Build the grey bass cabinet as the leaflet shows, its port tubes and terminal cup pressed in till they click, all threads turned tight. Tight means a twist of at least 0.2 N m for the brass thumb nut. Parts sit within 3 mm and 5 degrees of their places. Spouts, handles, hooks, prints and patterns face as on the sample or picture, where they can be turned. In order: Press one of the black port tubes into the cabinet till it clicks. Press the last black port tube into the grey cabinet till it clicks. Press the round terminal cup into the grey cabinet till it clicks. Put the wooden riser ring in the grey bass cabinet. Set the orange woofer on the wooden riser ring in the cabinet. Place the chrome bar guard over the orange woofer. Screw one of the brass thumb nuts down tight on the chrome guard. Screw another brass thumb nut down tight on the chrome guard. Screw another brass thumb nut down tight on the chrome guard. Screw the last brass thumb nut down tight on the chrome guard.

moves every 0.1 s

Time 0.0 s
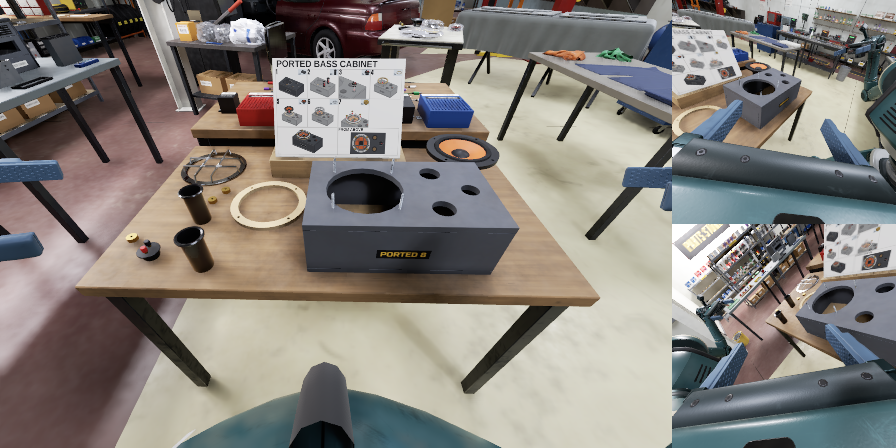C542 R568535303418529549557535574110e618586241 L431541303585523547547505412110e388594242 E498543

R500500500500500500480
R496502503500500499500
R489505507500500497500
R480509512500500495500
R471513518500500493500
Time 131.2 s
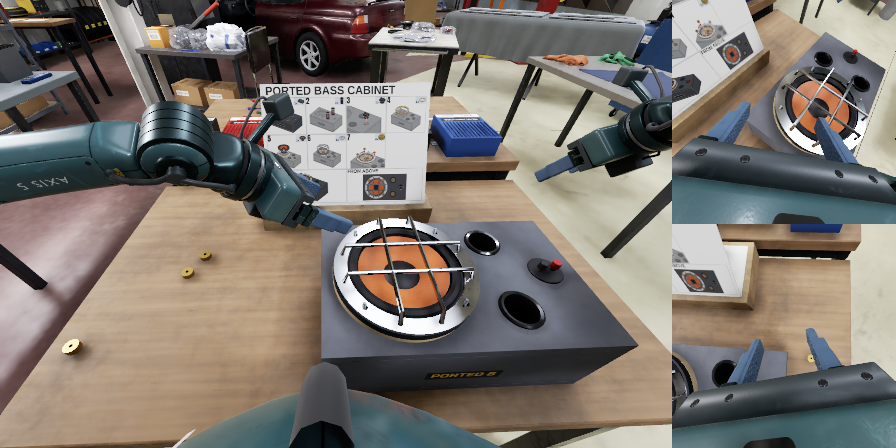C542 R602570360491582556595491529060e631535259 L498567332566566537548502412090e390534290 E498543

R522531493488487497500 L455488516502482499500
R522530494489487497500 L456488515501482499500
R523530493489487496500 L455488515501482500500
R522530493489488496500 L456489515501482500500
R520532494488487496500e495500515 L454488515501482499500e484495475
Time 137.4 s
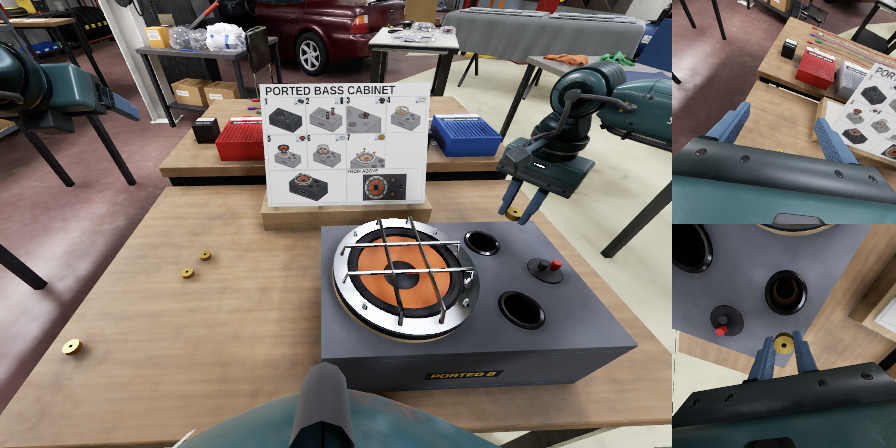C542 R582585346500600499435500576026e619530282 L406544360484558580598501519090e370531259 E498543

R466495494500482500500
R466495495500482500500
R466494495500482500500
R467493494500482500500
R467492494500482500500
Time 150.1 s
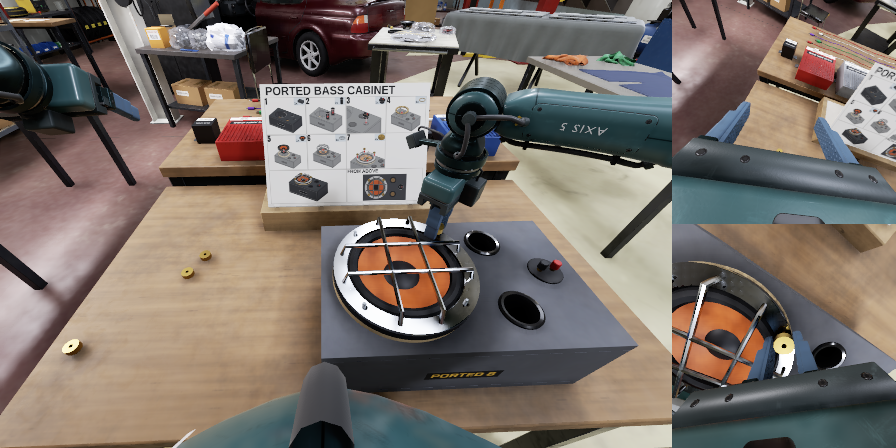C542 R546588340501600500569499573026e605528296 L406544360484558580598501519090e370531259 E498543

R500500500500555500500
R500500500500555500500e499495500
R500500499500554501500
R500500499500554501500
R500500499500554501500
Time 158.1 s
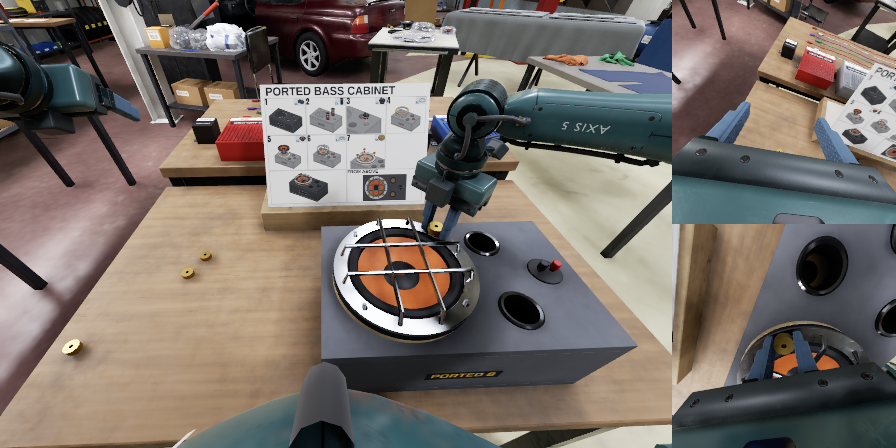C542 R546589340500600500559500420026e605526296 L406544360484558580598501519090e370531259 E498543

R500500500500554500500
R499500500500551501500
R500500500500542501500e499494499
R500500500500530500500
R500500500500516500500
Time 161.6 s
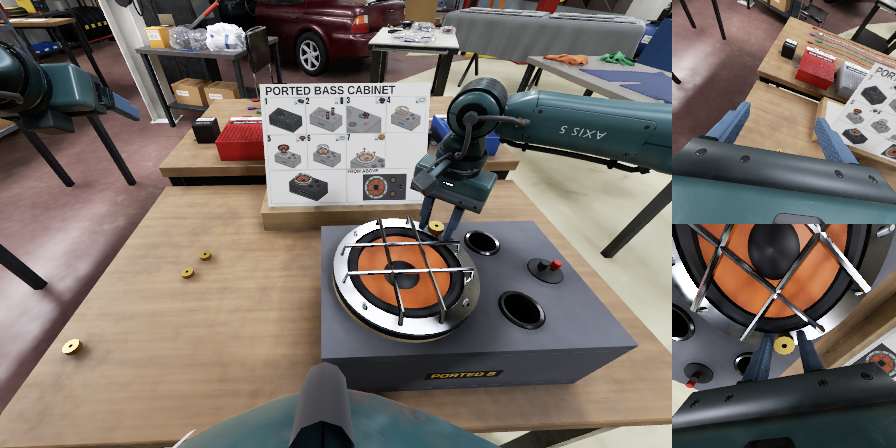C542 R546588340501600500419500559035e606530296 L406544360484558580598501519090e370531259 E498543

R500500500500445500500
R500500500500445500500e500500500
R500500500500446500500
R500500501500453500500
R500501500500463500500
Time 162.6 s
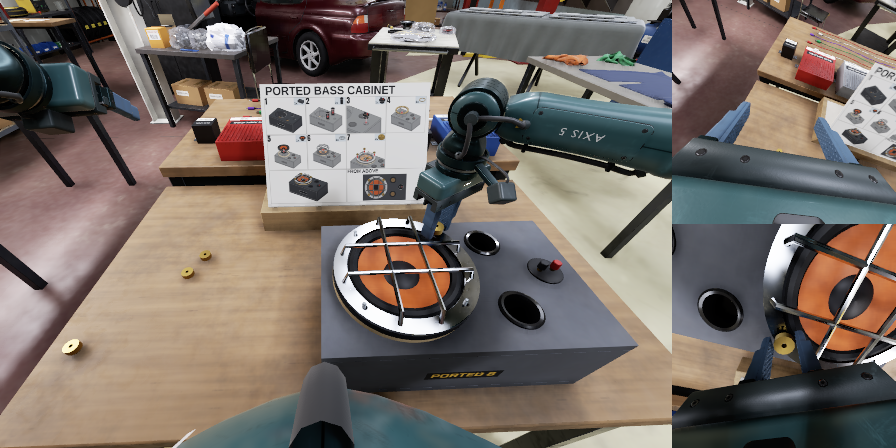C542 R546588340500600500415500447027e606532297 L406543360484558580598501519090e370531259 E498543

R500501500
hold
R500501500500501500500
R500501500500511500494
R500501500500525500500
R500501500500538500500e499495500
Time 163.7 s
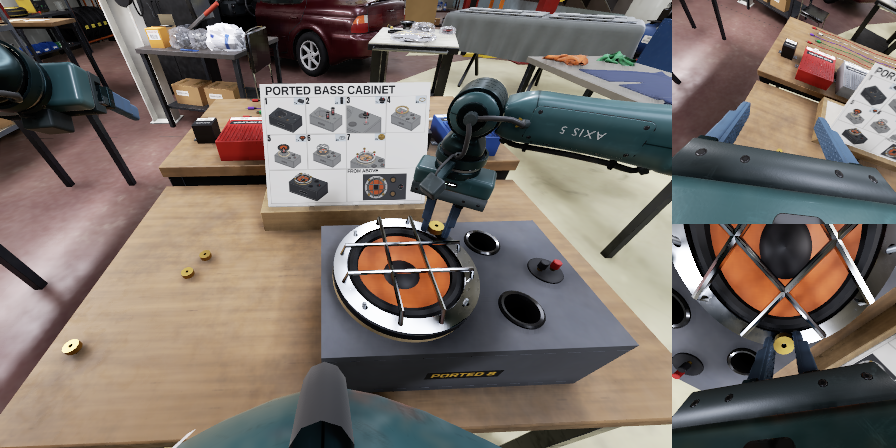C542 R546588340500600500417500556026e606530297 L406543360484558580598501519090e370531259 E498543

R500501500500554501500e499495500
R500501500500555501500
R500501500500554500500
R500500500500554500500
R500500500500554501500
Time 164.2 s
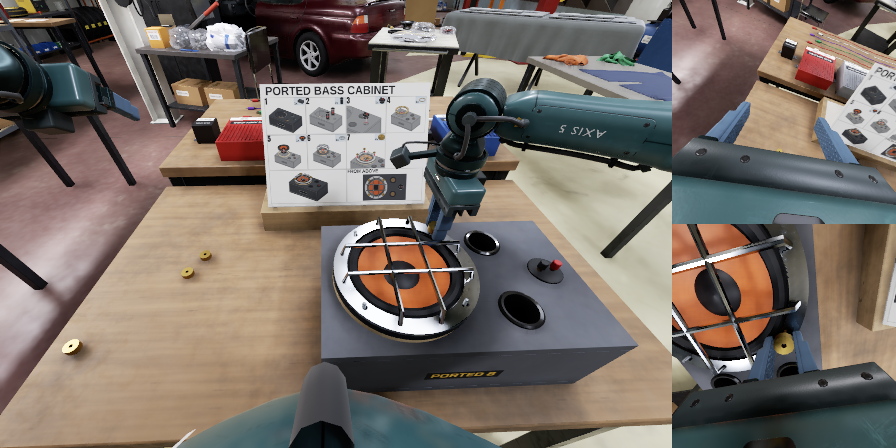C542 R546589340501600500505500600026e605529297 L406543360484558580598501519090e370531259 E498543

R500500500500554501500
R500500500500553500500
R500500500500554500500e499495500
R500500500500554500500
R500500500500553501500
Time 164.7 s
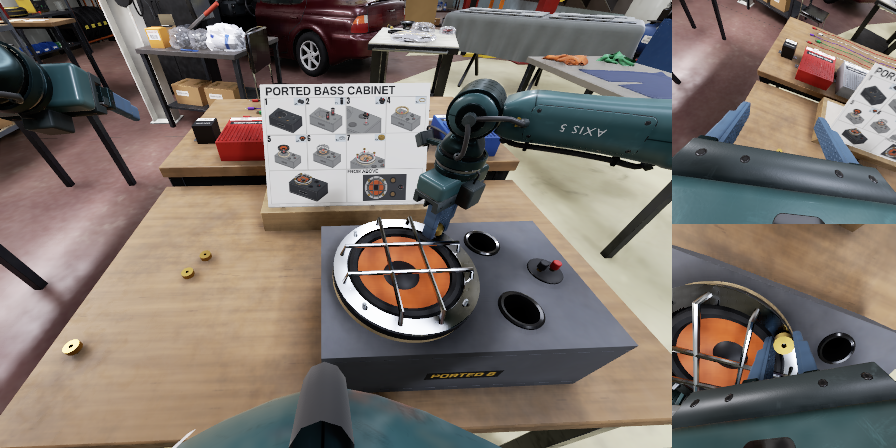C542 R546589340501600500588499548026e605528296 L406544360484558580598501519090e370531259 E498543

R500500500500554501500
R500500500500554500500
R500500500500555500500e499496500
R500500500500554501500
R500500500500554501500
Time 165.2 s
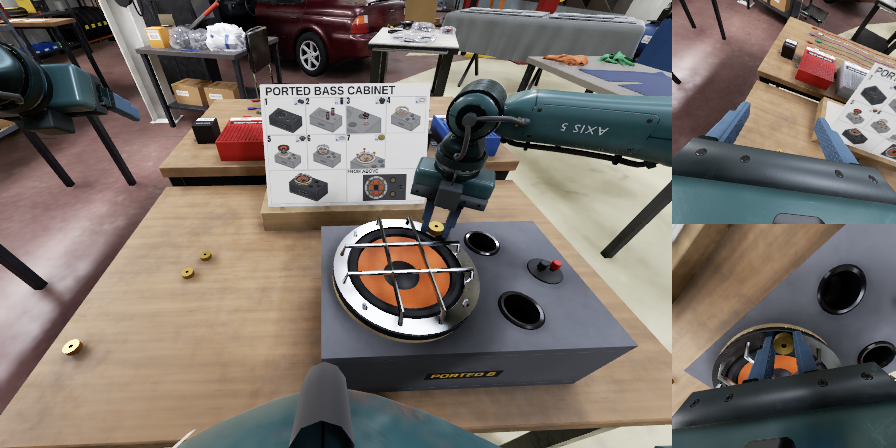C542 R546589340500600500587500450026e605527296 L406544360484558580598501519090e370531259 E498543

R500500500500554501500e498494500
R500500500500554501500
R500500500500554501500
R500500500500547500500
R500500500500537500500
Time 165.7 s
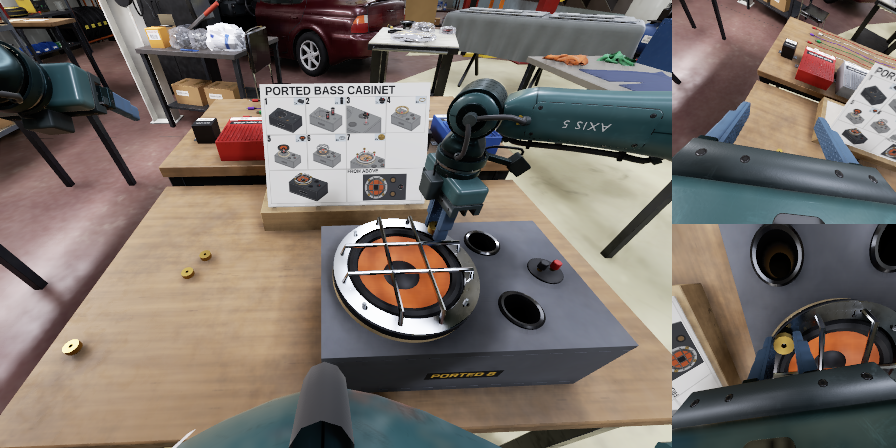C542 R546589340500600500507500400026e605525296 L406543360484558580598501519090e370531259 E498543

R500500500500522500500
R500500500500509500500
hold
hold
R500500500500499500510
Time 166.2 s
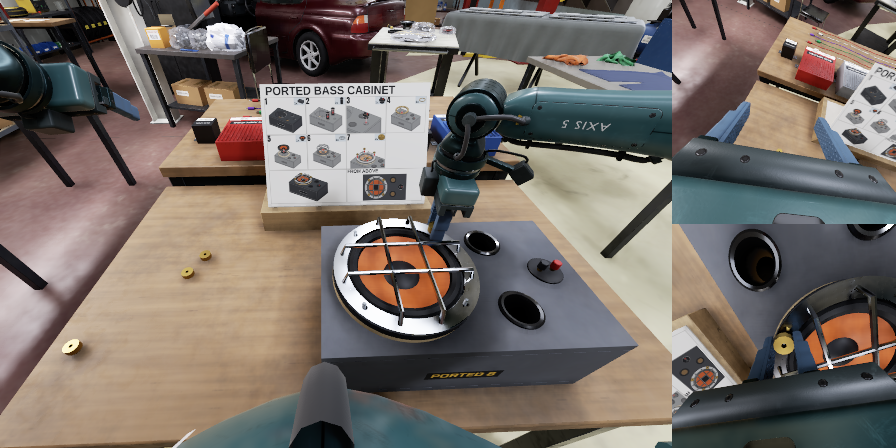C542 R546589340500600500487500401026e605524296 L406543360484558580598501519090e370531259 E498543

R500500500500499500509
hold
hold
hold
R500500500500489500500
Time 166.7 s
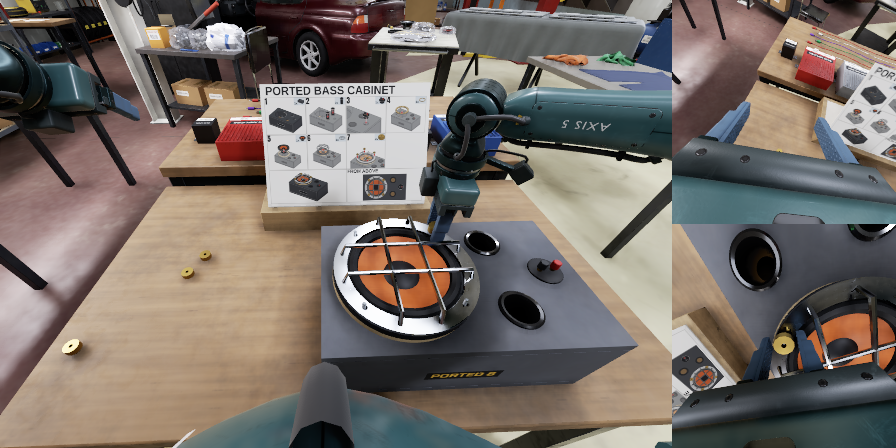C542 R546589340500600500489500401035e605524296 L406543360484558580598501519090e370531259 E498543

R500500500500475500500
R500500500500462500500
R500500500500452500500e500500500
R500500500500447500500
R500500500500446500500
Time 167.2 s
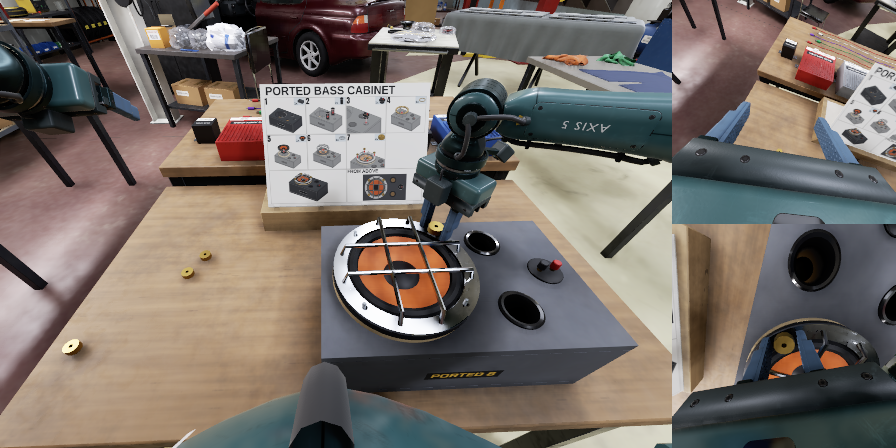C542 R546589340500600500565500424035e605525296 L406543360484558580598501519090e370531259 E498543

R500500500500446499500
R500500500500445499500
R500500500500445500500
R500500500500446500500e500500500
R500500500500446500500
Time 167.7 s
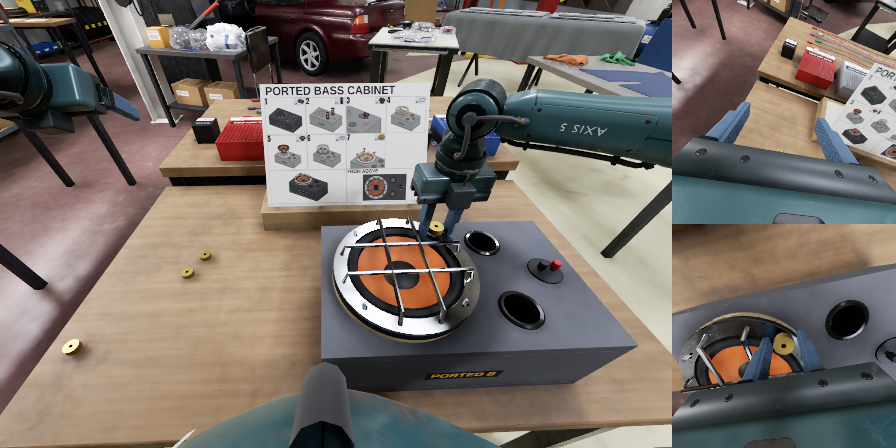C542 R546589340500600500599500517035e605527296 L406543360484558580598501519090e370531259 E498543

R500500500500446499500
R501501500500446499500
R500500500500446500500
R500500500500446500500e500500500
R500500500500447500500
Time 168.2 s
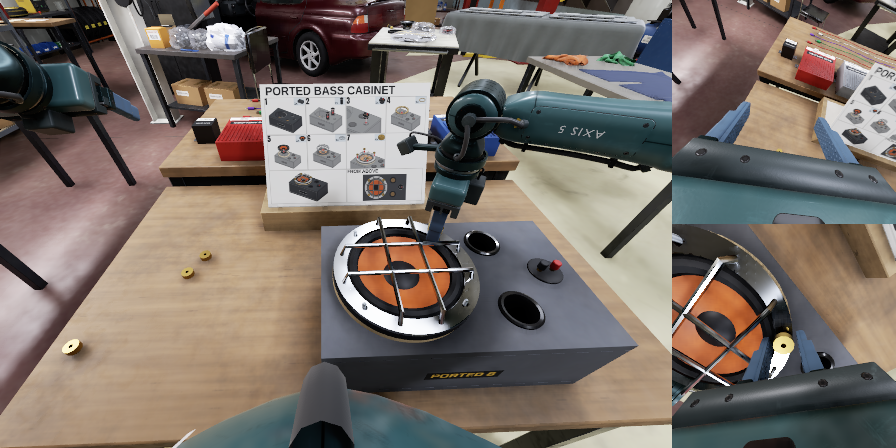C542 R546589340501600500537499593035e605529297 L406544360484558580598501519090e370531259 E498543

R499499500500446500500
R500500500500446500500
R500500500500446499500
R500500500500446499500e500499500
R500500500500445500500
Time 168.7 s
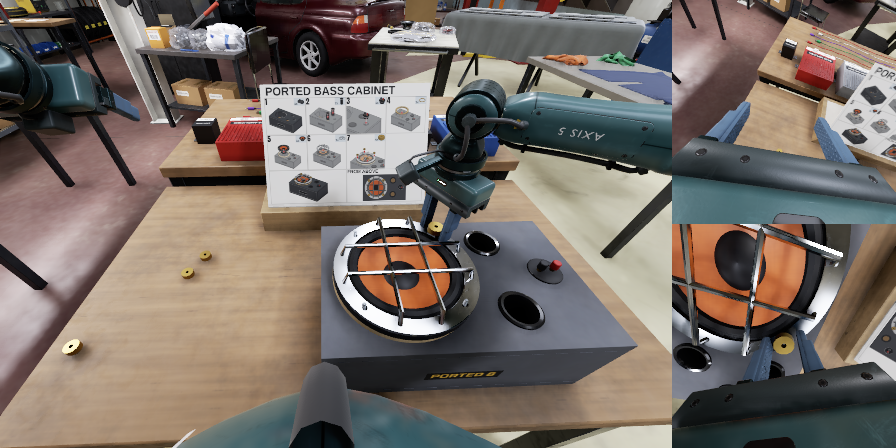C542 R546589340501600501440500580035e606530297 L406544360484558580598501519090e370531259 E498543

R500500500500446500500
R500501500500446499500
R500500500500446499500
R500500500500446500500e501499499
R500500500500447500500
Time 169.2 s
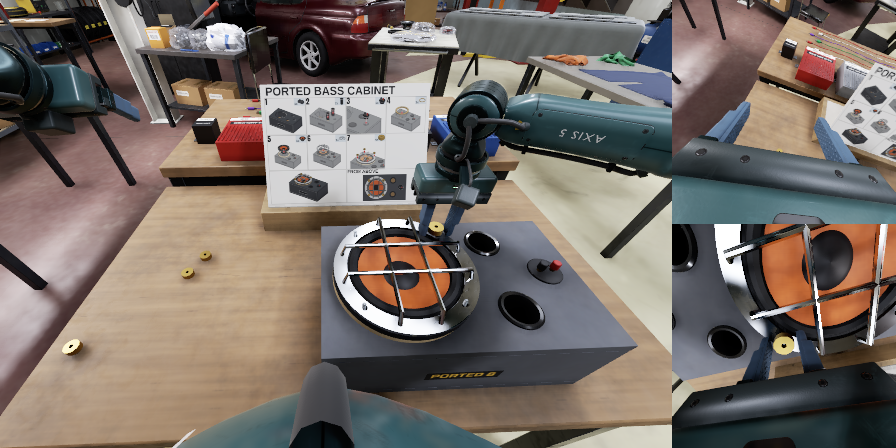C542 R546589340500600501400500490035e606531296 L406544360484558580598501519090e370531259 E498543

R500500500500454499500
R500500500500462499500
R500500500500477500500
hold
hold
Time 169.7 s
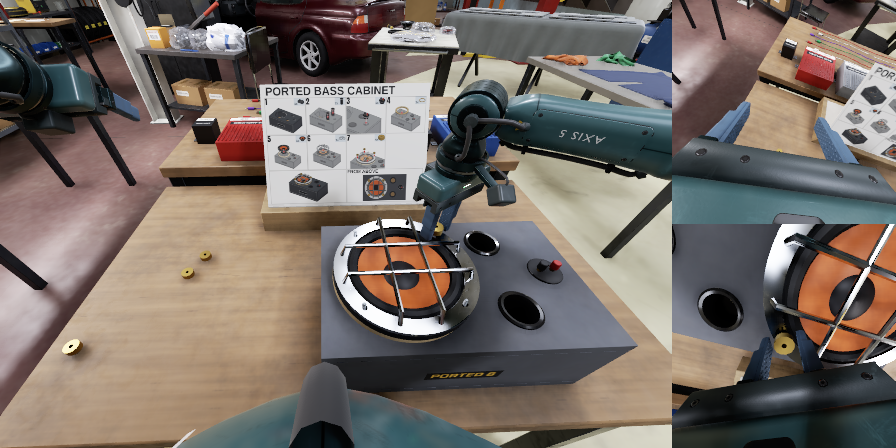C542 R546589340500600501415500447035e606532296 L406544360484558580598501519090e370531259 E498543

R500500500500500500479
hold
hold
R500501500
R500501500500501500500
R500501500500511500500
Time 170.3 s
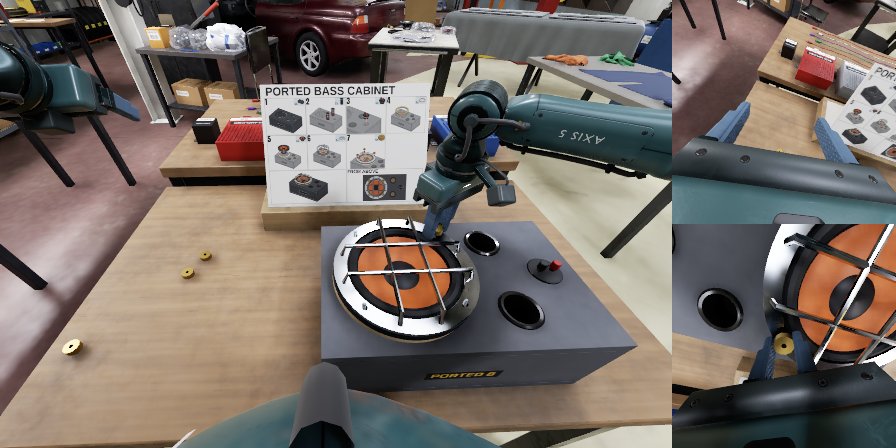C542 R546589340500600501415500447025e606532296 L406544360484558580598501519090e370531259 E498543

R500501500500525500500
R500501500500538500500
R500501500500548500500e498496501
R500501500500553500500
R500500500500553501500
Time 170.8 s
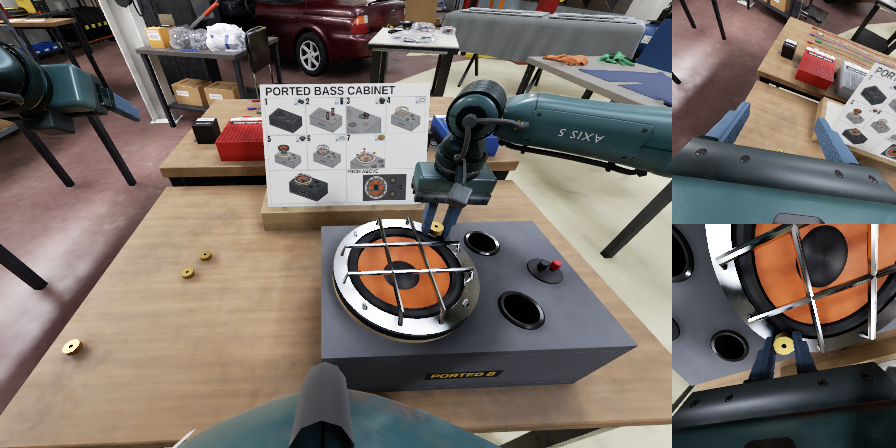C542 R546589340501600501402501518024e606531297 L406544360484558580598501519090e370531259 E498543

R500500500500553501500
R500500500500554501500
R500500500500555501500e499496500
R500500500500554501500
R500500500501555501500
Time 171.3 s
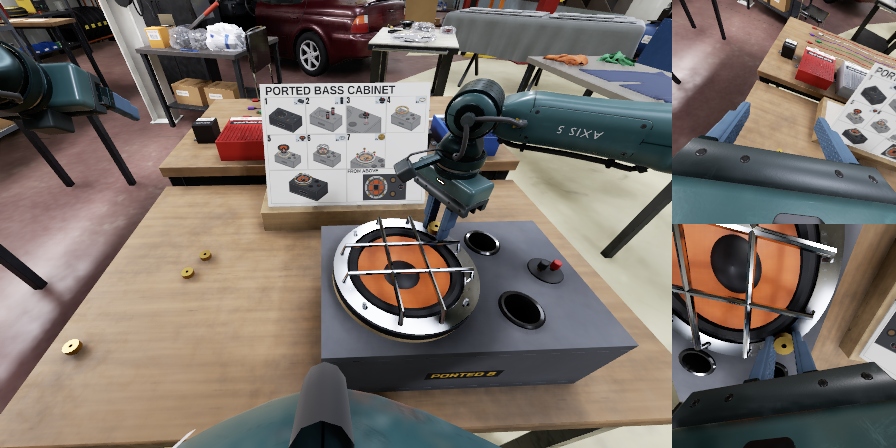C542 R546589340502600500454501589024e605529297 L406543360484558580598501519090e370531259 E498543

R500500500501554501500
R500500500501554501500
R500500500501554501500e502496498
R500500500501555501500
R500500500501555500500
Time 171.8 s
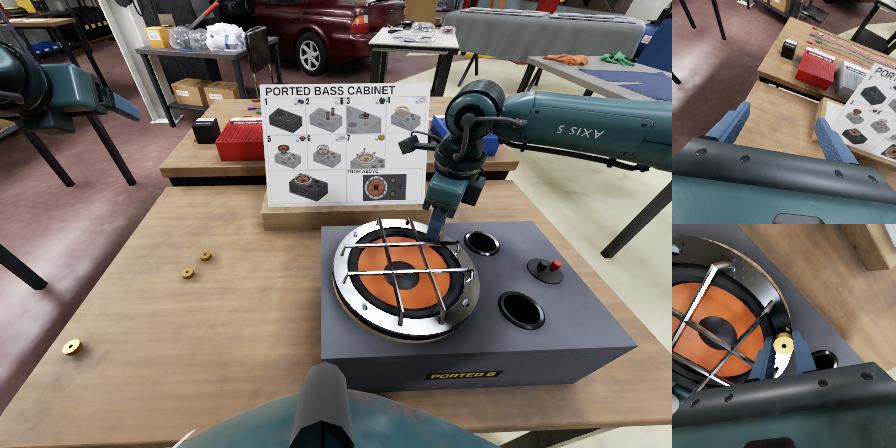C542 R546589340501600500561500579024e605529297 L406544360484558580598501519090e370531259 E498543

R500500500500554500500
R500500500501554500500e500496499
R500500500501554500500
R500500500500553500500
R500500500500554500500
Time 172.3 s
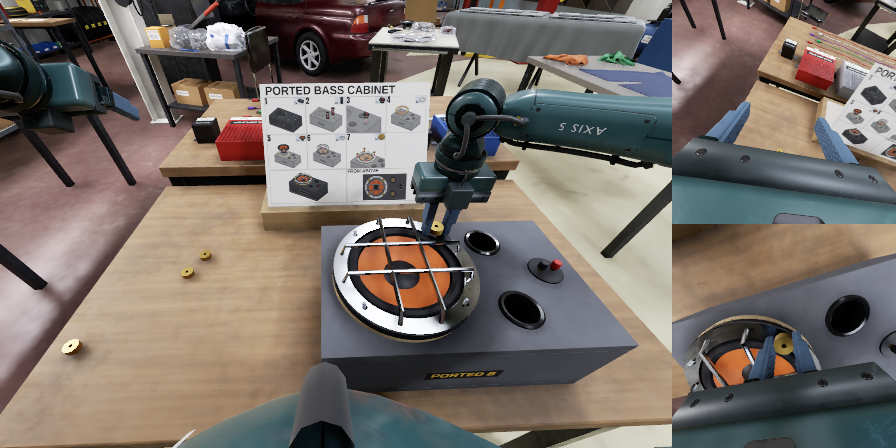C542 R546589340501600499599499489024e605527297 L406543360484558580598501519090e370531259 E498543

R500500500500554500500
R500500500501553500500e500494499
R500500500501554500500
R500500500500555500500
R500500500500554501500
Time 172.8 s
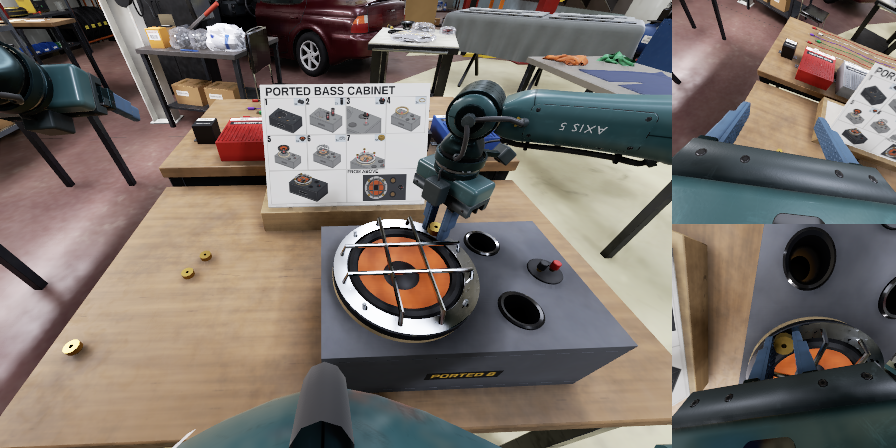C542 R546589340500600500552499415024e605526296 L406544360484558580598501519090e370531259 E498543

R500500500500540501500
R500500500500491500500
hold
hold
hold
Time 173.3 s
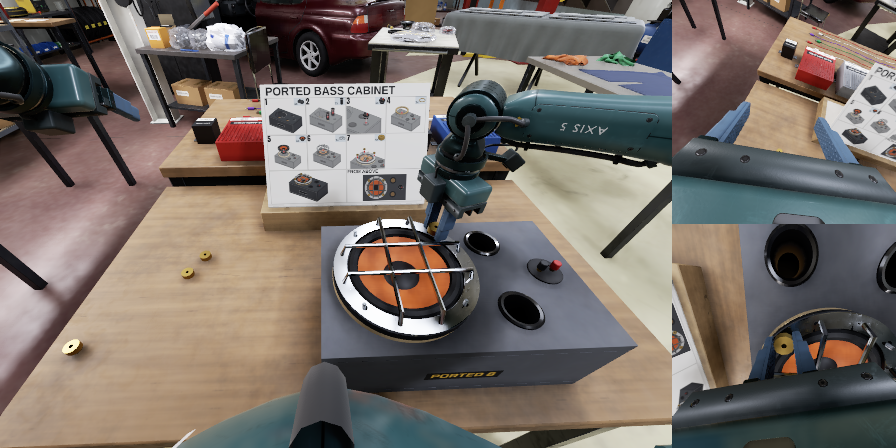C542 R546589340500600500532500405024e605526296 L406544360484558580598501519090e370531259 E498543

hold
R500500500500501500500
R500500500500503500500
R500500500500504500500
hold
hold
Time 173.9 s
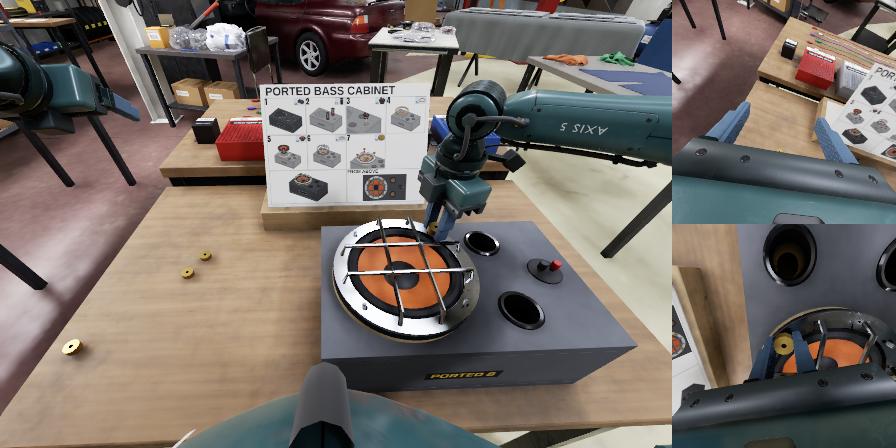C542 R546589340500600500530500405024e605526296 L406544360484558580598501519090e370531259 E498543

R500500500500502500514
hold
hold
hold
R500499500 L500501500500500500470
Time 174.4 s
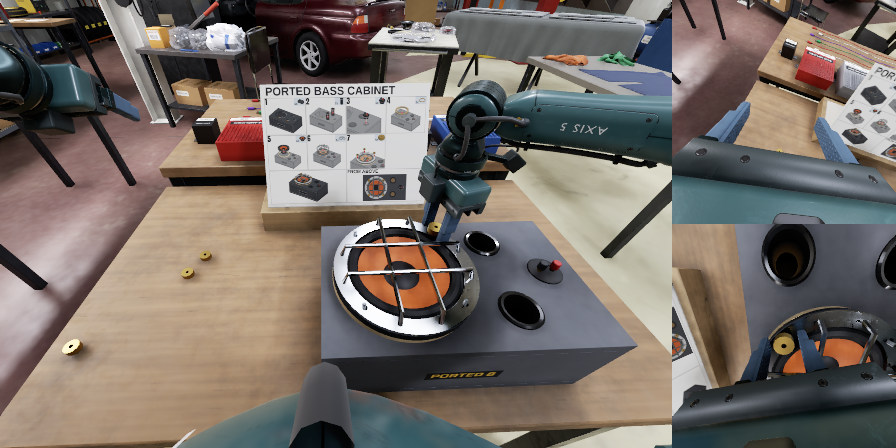C542 R546589340500600500529500404038e605526296 L406544360484558580598501519090e370531259 E498543

R500492500 L501507501498500499500
R501483500501499499540 L503516501495500499500
R506476503503496497540 L504526502491499498500
R511473507506492495540 L506536503487499497500
R515476510508489493538 L507543503485499496500
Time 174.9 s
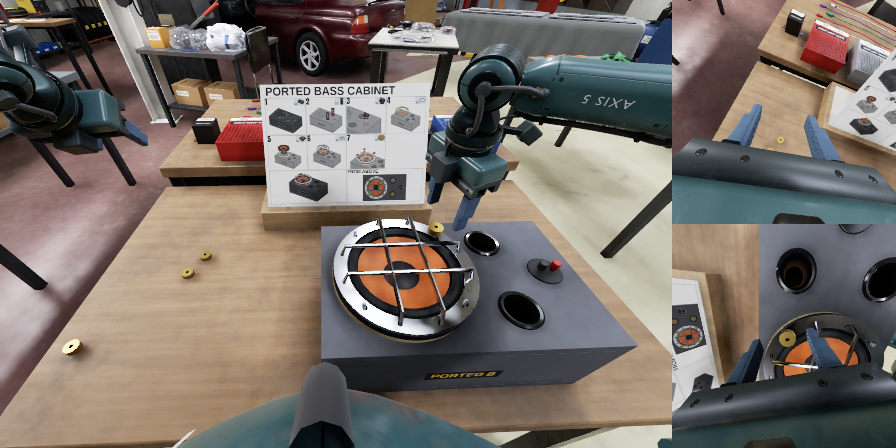C542 R549578342505600506537504407066e606522295 L408557361486571569598500520060e371532263 E498543

R516482511509488492500 L508546503484499496500
R517485511509487492500e505490492 L508547503484499496500
R517485512510487492500 L508547503484499496500
R517484512510487492500 L508548502483499496500e512505521
R517485511510487492500 L508547502483498496500e513506521
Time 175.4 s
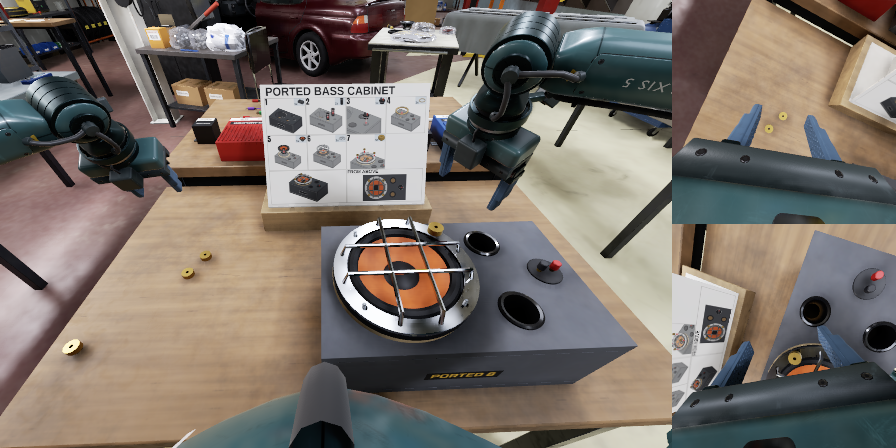C542 R557570348515596525557512419090e609518290 L412581362490588546597500522060e376536274 E498543

R517485512510487492500 L508545503484498496500e515509522
R517484512510487492500 L509547502484499496500e517512523
R516484512510488492500 L509547502484499496500
R515484512510488492500 L508545502484499496500
R516484512510487492500 L508545502484499496500
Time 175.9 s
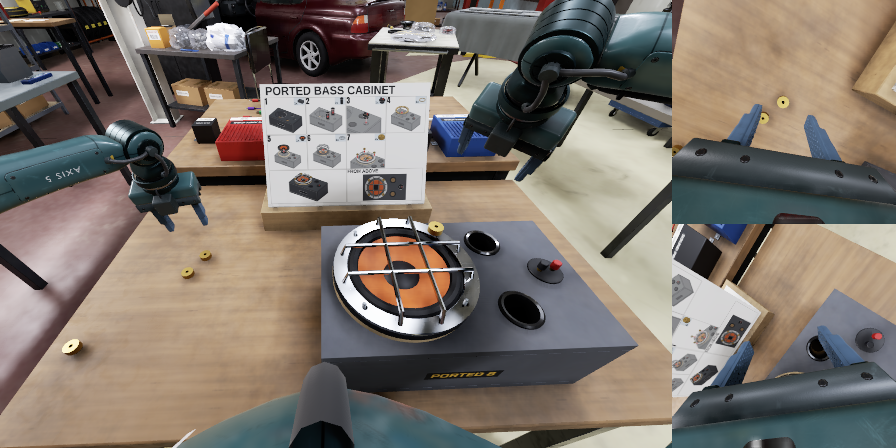C542 R567560355520585548579515441090e614517284 L417609363497599513597500526060e386542287 E498543

R516484511509487492500 L508543502486499496500
R516483511509487492500 L506537501490499497500
R515483512510487492500 L502530501495499499500
R515483511510487492500 L500519501498500500500
R515483511510487492500 L500511500
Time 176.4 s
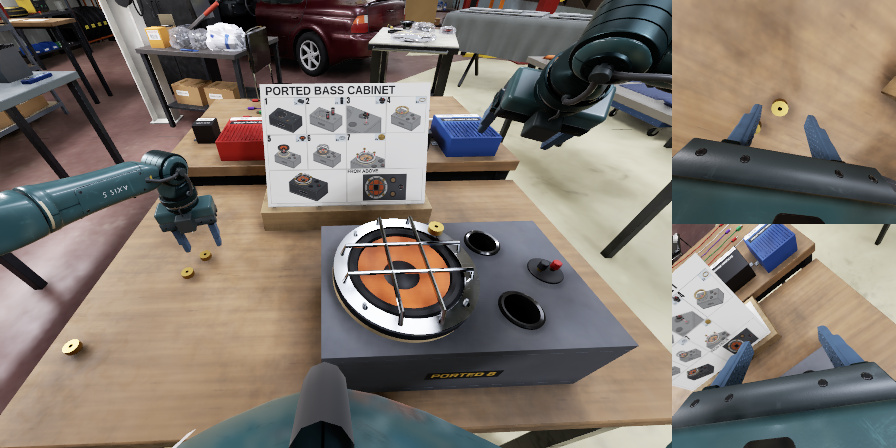C542 R575552361518573566592511463090e621519276 L419625364500600500596500527060e396551294 E498543

R515483511510488492500 L500505500
R514484511510488493500
R512486509508489494500
R510489507507491495500
R506492505505494496500
